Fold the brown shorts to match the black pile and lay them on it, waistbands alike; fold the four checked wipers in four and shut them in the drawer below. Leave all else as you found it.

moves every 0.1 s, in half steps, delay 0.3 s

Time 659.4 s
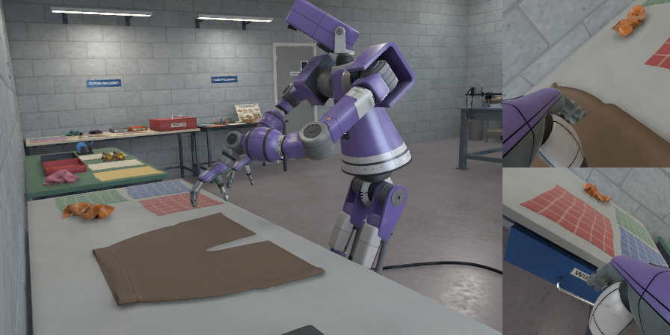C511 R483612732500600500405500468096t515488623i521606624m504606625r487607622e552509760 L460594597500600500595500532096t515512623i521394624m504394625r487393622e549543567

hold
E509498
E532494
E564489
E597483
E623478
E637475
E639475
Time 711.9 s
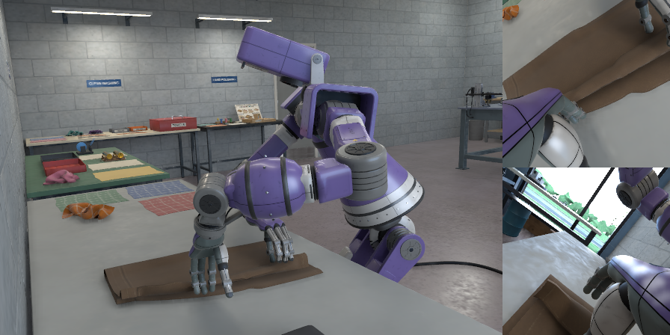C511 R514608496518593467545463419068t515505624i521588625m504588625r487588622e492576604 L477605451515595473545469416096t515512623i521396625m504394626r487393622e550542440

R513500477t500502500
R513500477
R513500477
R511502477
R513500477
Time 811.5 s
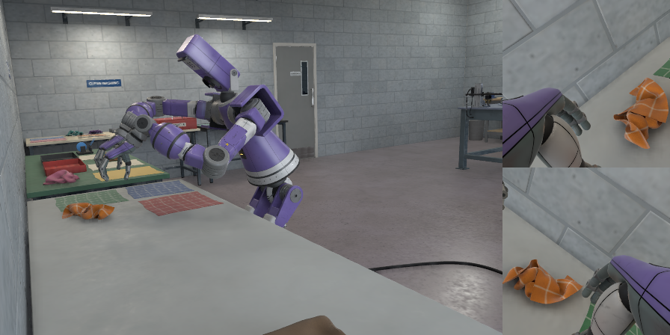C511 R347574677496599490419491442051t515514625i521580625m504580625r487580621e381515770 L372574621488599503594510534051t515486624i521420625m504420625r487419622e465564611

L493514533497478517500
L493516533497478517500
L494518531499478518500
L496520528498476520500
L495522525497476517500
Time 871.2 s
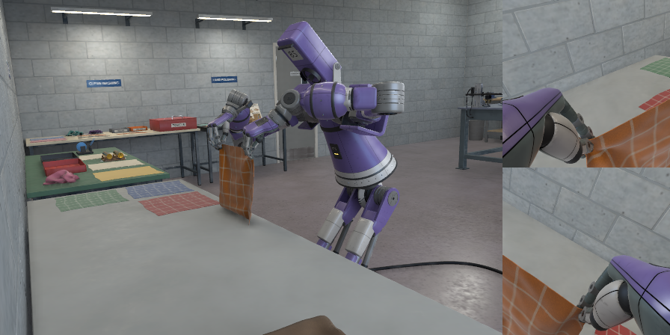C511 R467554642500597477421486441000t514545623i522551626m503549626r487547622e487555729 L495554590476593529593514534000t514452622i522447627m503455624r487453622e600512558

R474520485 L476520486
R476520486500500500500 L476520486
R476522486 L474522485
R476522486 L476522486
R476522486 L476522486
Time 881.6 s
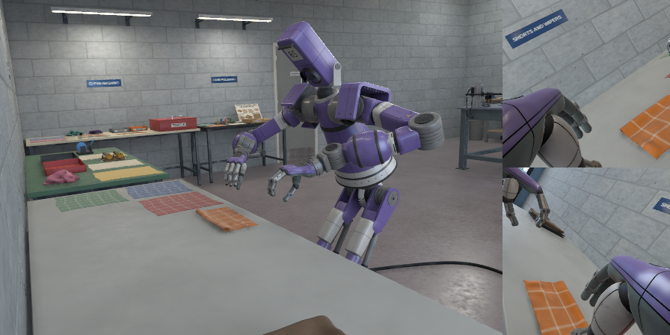C511 R482589629488591461478459411041t514519624i521575626m504575625r488576622e492558743 L519586573452587494584548525041t515481624i521425626m504425625r487424622e634537564

R503506454514476503500 L507492479502494492500t500501500
R505508450516476504500t501499500m500501500 L506492481502496492500
R504508447516476504500r500501500 L505492482502496492500t500501500m500499500r500499500
R504510447513476505500 L503492481502496492500
R505512446513476505500t500499500i500501500 L503494481502496492500t500501500i500499500
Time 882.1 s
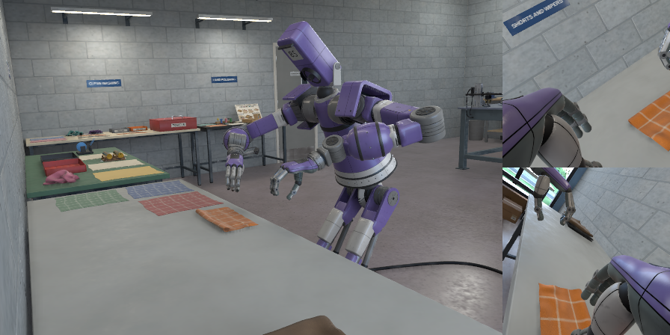C511 R483590617493596472501472404043t514518624i521576626m504576625r488576622e485551726 L521583567459591494586541530043t515482624i521424626m504424625r487424622e634532563

R506516444514476503500 L504494484502496492500
R505520441514476503500m500501500 L506494485502494492500
R505522441515476506500t500499500i500501500r500501500 L504494484502494492500
R506524444513476505500 L502496488502496492500t500501500i500499500m500499500r500499500
R505524446511478504500 L502498492502496492500
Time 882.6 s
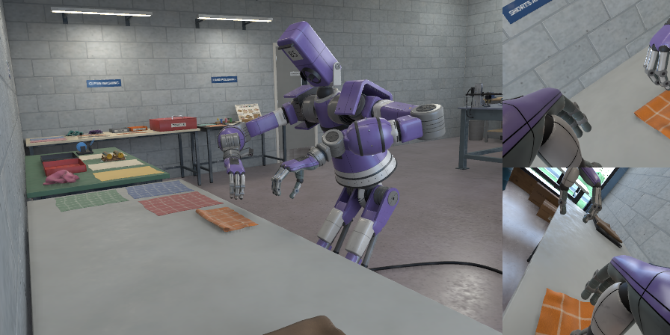C511 R484594603495599484524486404045t515517624i521577626m504577625r488577622e485548704 L523582563467594495588533534045t515483624i521423626m504423625r487423622e634531563

R503522454511482504500 L501498494501496494500
R503516465509488505500 L500500496503498495500
R503510479
R499504493501498503500
hold
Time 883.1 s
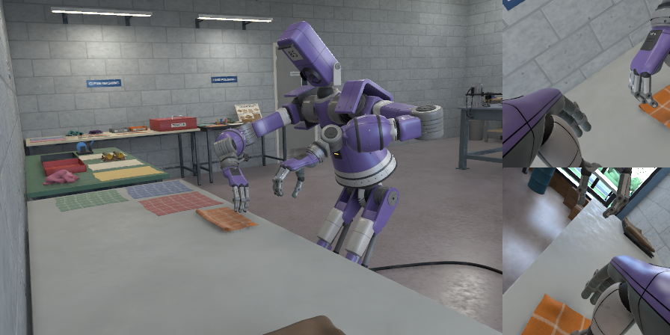C511 R486600589493600496543499410046t515516624i521578626m504578625r488578622e494547682 L524581560473596495588526539046t515484624i521422626m504422625r487422622e633532562

R499500502500500500500
R500500500 L501500498
R499504497501500498500
R499508493502500497500
R500516488503498495500
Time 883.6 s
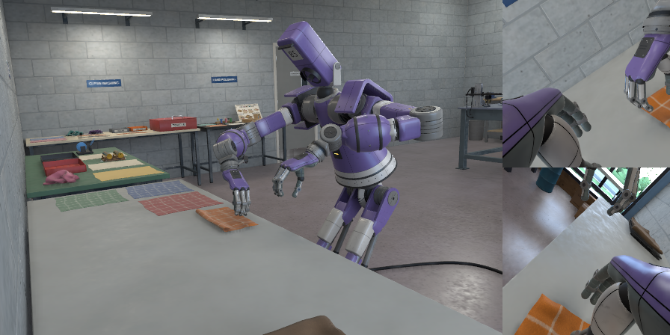C511 R486601587492600496545500411046t515516624i521578626m504578625r488578622e494547680 L524581560474596496589526539046t515484624i521422626m504422625r487422622e633532562

R501520487504498493500e521496462
R500524488506498494500e525490459
R497526489506500494500e534492455
R498526492503500495500
R500524496
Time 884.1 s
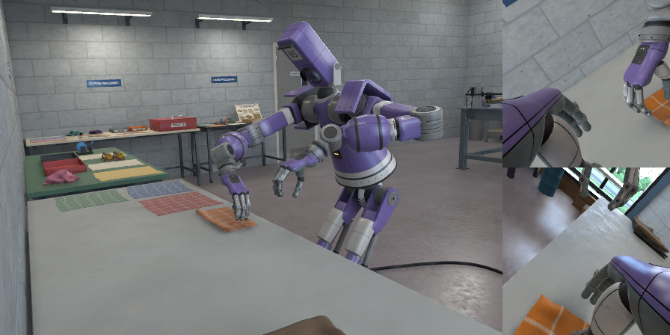C511 R486606585497600500546501411046t515516624i521578626m504578625r488578622e500546672 L524581560474596496589525539046t515484624i521422626m504422625r487422622e633532562

R501522498
R500518500
R500512500
hold
hold
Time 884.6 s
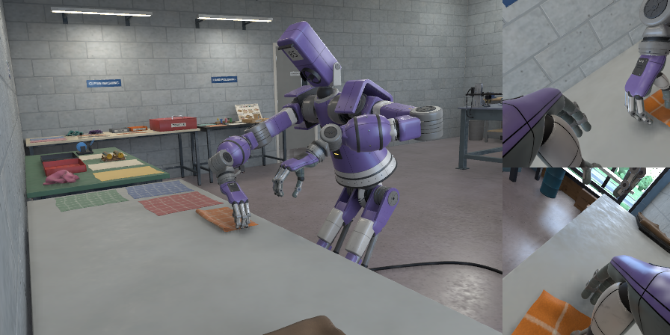C511 R486612584500600501546501411046t515516624i521578626m504578625r488578622e506547666 L524581560474596496589526539046t515484624i521422626m504422625r487422622e633532562

hold
hold
R498498499
R497498501
hold
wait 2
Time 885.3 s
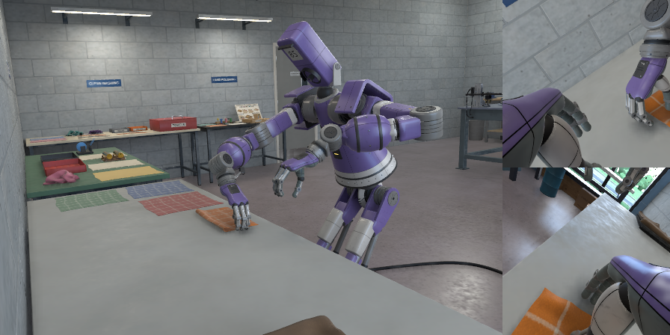C511 R486612584500600501546501411046t515516624i521578626m504578625r488578622e506547665 L524581560474596496589526539046t515484624i521422626m504422625r487422622e633532562

hold
R500504500
R500506500
R501506498
R500506500
R500508500
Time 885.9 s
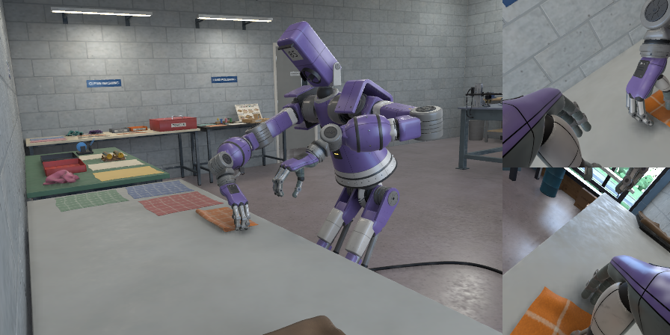C511 R485613584500600501546501411047t515516624i521578626m504578625r488578622e507547665 L524581560474596496589526539046t515484624i521422626m504422625r487422622e633532562

Rt500501500
hold
R499508502
Rt500502500
hold
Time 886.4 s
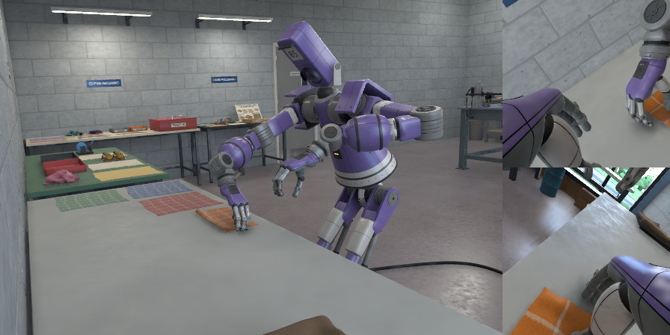C511 R486613584500600501546501411047t515515624i521577625m504578625r488578622e508547664 L524581560474596496589526539046t515484624i521422626m504422625r487422622e633532562

hold
Rt500501500r500497500
R498508503t500507500i500496500m500498500r500494500
R497506505t501515498i499492499m500496499
R496506507t502526494i499485497m500493498
R497506505t502525493i499485497m500492498r500496500
R497504505t502519494i500488497m500492499r500495500
R497504505t500508498i500493499m500493500r500494500
R496504507t500503500r500494500
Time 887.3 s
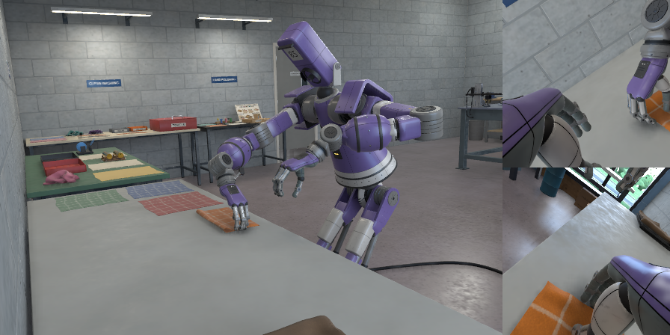C511 R485613585500600501546501411019t516534621i520566624m504572624r488572622e506548666 L524581560474596496589526539046t515484624i521422626m504422625r487422622e633532562

R496504507t500501501i500496500m500496500r500494500
R497506505t500500501r500495500
R496508507t500501501i500495499m500497500r500496500
R496508507t500500501i500495499r500497500
R495508509t500505499i500492498m500496500
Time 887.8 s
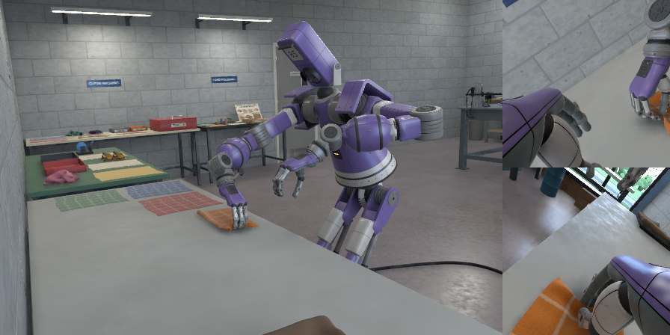C511 R484614586500600501546501411002t517544619i521560623m504563623r488563622e505548668 L524581560474596496589526539046t515484624i521422626m504422625r487422622e633532562

R495508509t501508497i500490497m501495499r500498500
R495508509t501514494i499486495m501494498r500498500
R497508510t502516493i499484495m500494498r500498500
R497508510t502518491i499483494m500493498r500498500
R495508509t502519490i500481493m500493497r500498500
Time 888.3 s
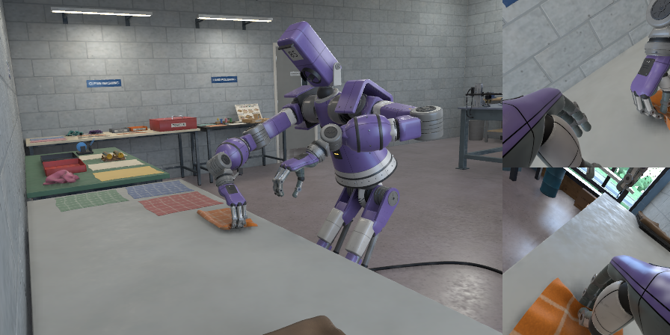C511 R484613587500600501546501411000t517545620i521560624m504559624r488558622e503549670 L524581560474596496589526539046t515484624i521422626m504422625r487422622e633532562

R495510509t503520489i499481492m501492497r500497500
R495508509t502521489i498480492
hold
R497510505i501480492r500499500
Rt504522489m500493497r500499500
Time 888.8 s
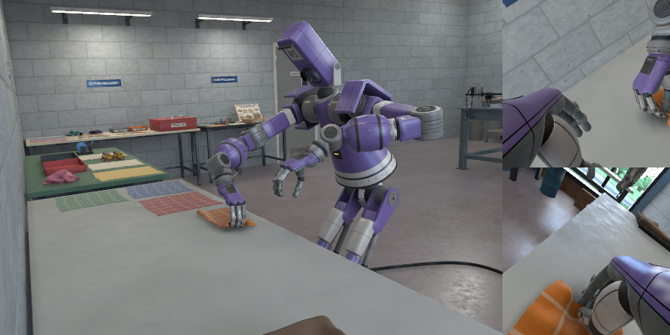C511 R483613588500600500546500411000t516546620i520559625m504556623r488555622e501549672 L524581560474596496589526539046t515484624i521422626m504422625r487422622e633532562

R498508503
Ri501479492r500499500
Rt503522488m500492497r500499500
Ri502478491r500499500
Rt504523488m501492497r500499500
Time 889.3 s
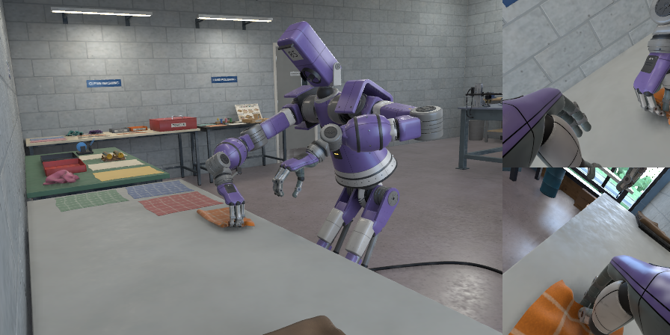C511 R483613589500600500546500411000t516546621i517559625m504556624r488553622e501549672 L524581560474596496589526539046t515484624i521422626m504422625r487422622e633532562

Rr500499500
Rt501524487i496479491r500499500
Rr500499500
Rm501493497r500499500
hold
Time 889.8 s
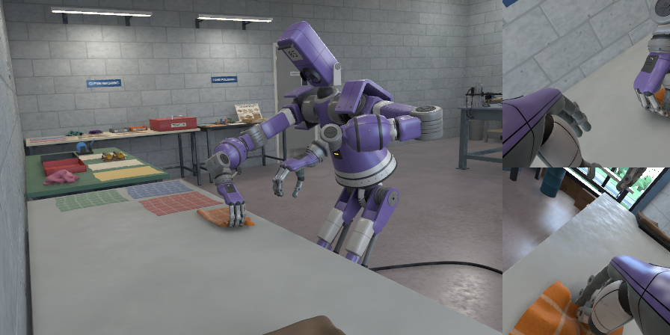C511 R483613589500600500546501411000t518546621i525556625m504553623r488552622e501549672 L524581560474596496589526539046t515484624i521422626m504422625r487422622e633532562

Ri495480491r500499500
R500500500500500500500
R499498502
R497498505498500499500
R495490509497500498500t501524487
R493480512495500497500
R492472514493500496500
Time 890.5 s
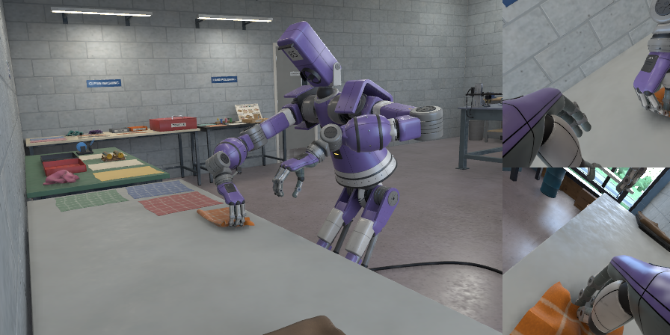C511 R483613589500600500546500411000t518546621i525556626m504553624r488550622e500550674 L524581560474596496589526539046t515484624i521422626m504422625r487422622e633532562

R493470517491500495500i495479491e471492536
R492472518491500495500t501524487e475494537
R489474519490500494500i497478490m500492496r500499500e479502538
R487474523486500492500
R488474525486500492500t503524487
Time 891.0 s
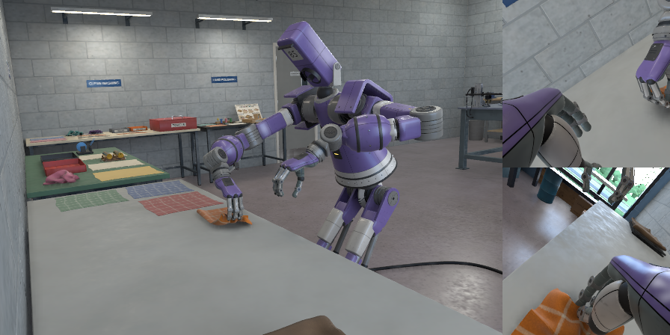C511 R481607593503600494546494412000t516547621i520557626m504553624r488550622e494549683 L524581560474596496589526539046t515484624i521422626m504422625r487422622e633532562

R487474527486500492500m501493497
R484478528487502490500i497477489
R484480530485502490500t501525486r500499500
R485482531484500491500
R485486531486500492500
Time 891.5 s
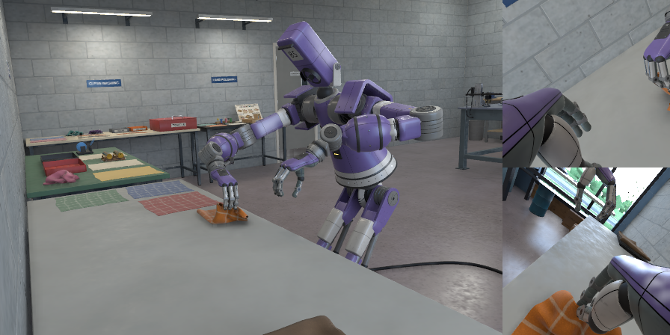C511 R478599599509598482545480413000t519547621i522557626m504551623r488549622e489551695 L524581560474596496589526539046t515484624i521422626m504422625r487422622e633532562

R485492531486502492500i495477490
R484498530484502491500
R485500531483500490500
R483504534483500490500i496476489
R483506534483500490500m500494497
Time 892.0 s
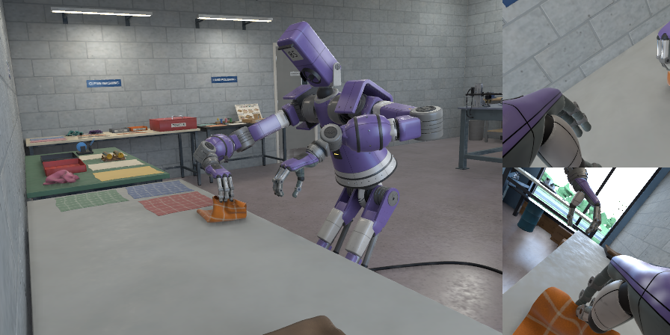C511 R474595607516593468542464416000t519548621i523557626m504550623r488548622e488556706 L524581560474596496589526539046t515484624i521422626m504422625r487422622e633532562

R483506534482502492500e507518529
R483506534482502492500e506516526
R482508536483500490500
R483510534483500490500
R484510532483502490500
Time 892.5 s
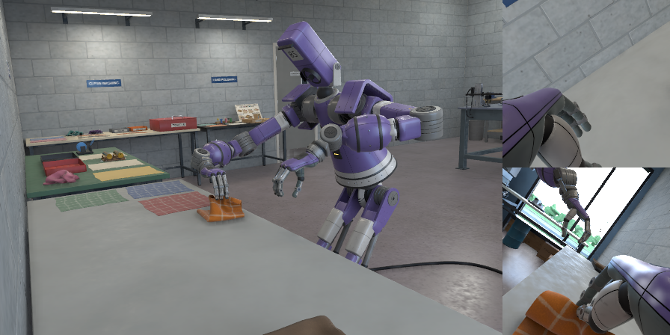C511 R469596615523585452537447424000t519547621i522557627m503549623r488548622e490562714 L524581560474596496589526539046t515484624i521422626m504422625r487422622e633532562

R485512531484502491500
R486514529486500492500
R486516529486500492500
R487520527486500492500
R487522527485500494500
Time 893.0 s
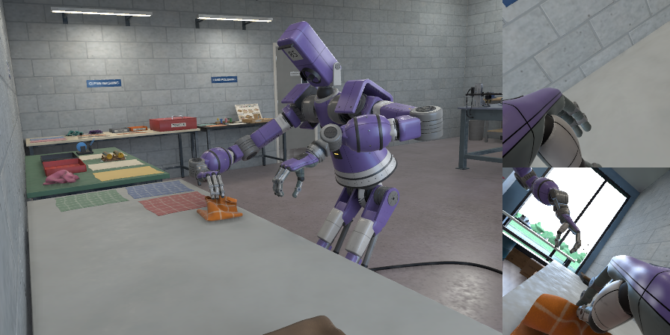C511 R465598624529574439532433433000t519547621i522557627m503549623r488548622e493567716 L524581560474596496589526539046t515484624i521422626m504422625r487422622e633532562

R486524524487498495500
R487524523490500494500
R491520516491500495500
R495518513493500496500
R498510508
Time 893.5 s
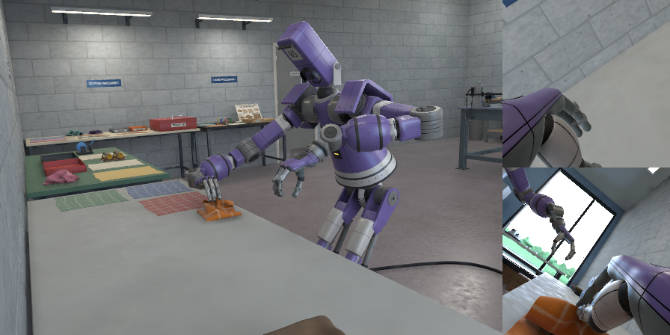C511 R462603631533563430528423443000t518547621i522557627m503549623r488548622e494568711 L524581560474596496589526539046t515484624i521422626m504422625r487422622e633532562

R498504503
hold
hold
hold
hold
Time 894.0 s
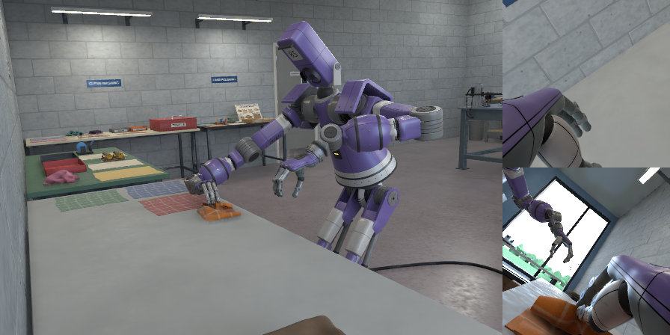C511 R461606633535560427526420446000t518547621i522557627m503549623r488548622e494567706 L524581560474596496589526539046t515484624i521422626m504422625r487422622e633532562

hold
R502500501
hold
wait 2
R499502502
R497502505502500501500
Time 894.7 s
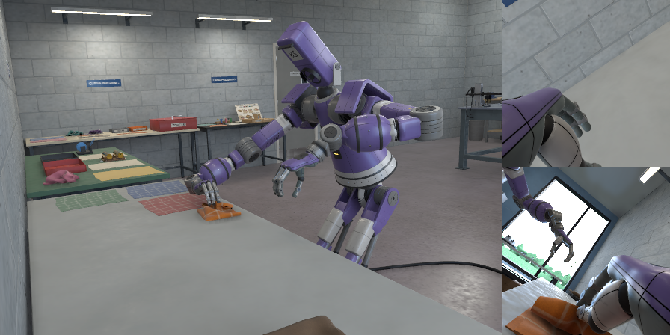C511 R461606633535560428526420446000t518547621i522557627m503549623r488548622e494567707 L524581560474596496589526539046t515484624i521422626m504422625r487422622e633532562

R497502505505500503500
R496502507505500503500
R496502507503500502500
R497500505503500502500t501525486
Rt500515492i498483493m501500499r500504500
Rt498497500i498497497m501509501r500508500
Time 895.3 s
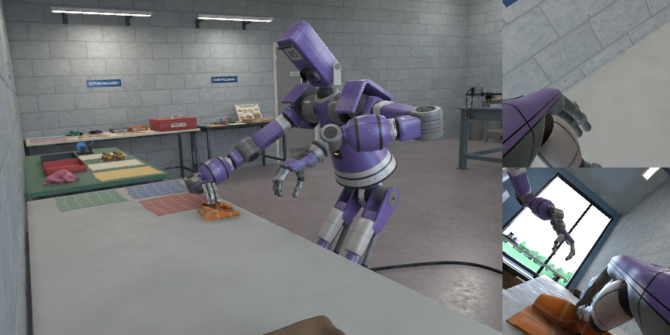C511 R460607635534563430527422444000t518547621i522557627m503549623r488548622e494567709 L524581560474596496589526539046t515484624i521422626m504422625r487422622e633532562

Rt497483503i498506499m500514502r500517501
Rt496481503i498507499m500514502r500513500
Rt497483503i500507500m500509502
Rt499494501i500503500m500503501
hold
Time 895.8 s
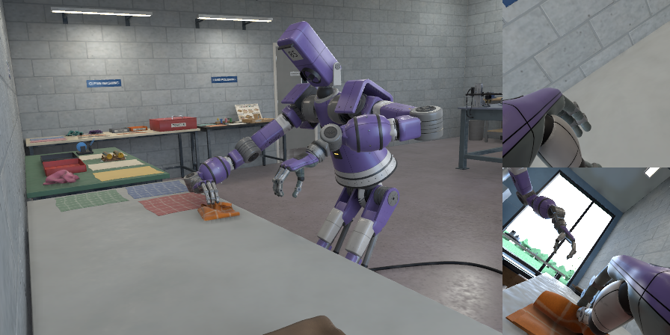C511 R460607635533564430528423443007t516538623i521560625m504560624r487561622e494567710 L524581560474596496589526539046t515484624i521422626m504422625r487422622e633532562

Rt501502499
hold
hold
hold
R500502500502500501500t500499500
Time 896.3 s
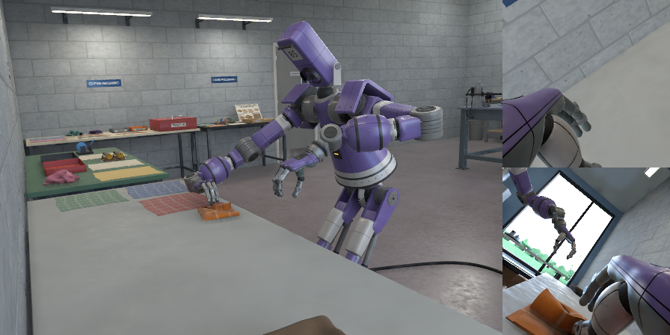C511 R460607635533564430528423443021t515529624i521565625m504565626r488565622e494567710 L524581560474596496589526539046t515484624i521422626m504422625r487422622e633532562

R502502501505500503500
R503502502510498503500i500501500r500501500
R503504502513500505500
R505504503516500509500t500499500m500501499r500502500
R506504506519500511500r500501500e495496543
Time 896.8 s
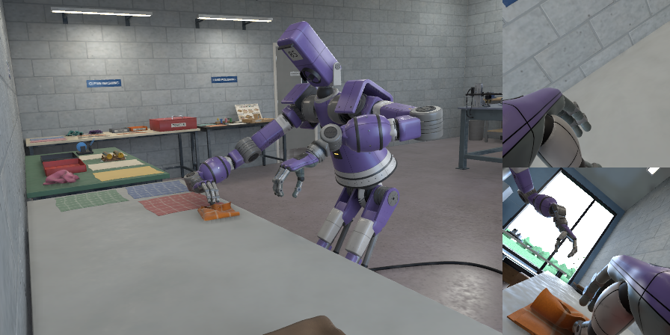C511 R460607636533567433529426440022t515528624i521565625m504565626r488565622e494568712 L524581560474596496589526539046t515484624i521422626m504422625r487422622e633532562

R505502507522500510500t500498500i500501500m500502500r500501500
R504504509522500510500r500501500
R501502510521500512500
R499502513519500511500
R500502516515500506500
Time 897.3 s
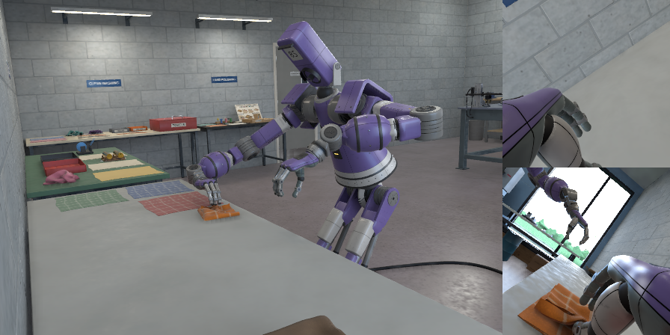C511 R461609638526581447535441427025t515527624i521567625m504567625r488567622e493567722 L524581560474596496589526539046t515484624i521422626m504422625r487422622e633532562

R498504520513500505500
R496502523514500508500
R495502525514500508500
R494500524512500507500t500499500i500501500m500501500r500501500
R494500524510500503500
